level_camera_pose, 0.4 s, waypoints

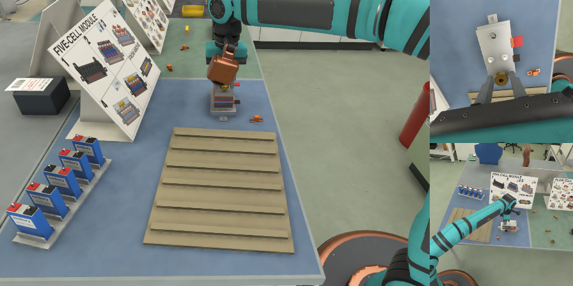R 38 439 787, 0 100 0, 100 0 7, 35. Base. Camera 541, 1 65 76, 100 -2 0
R510610447500600500600500507035 B500500500

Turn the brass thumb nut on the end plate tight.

R509610447500600500594499533022
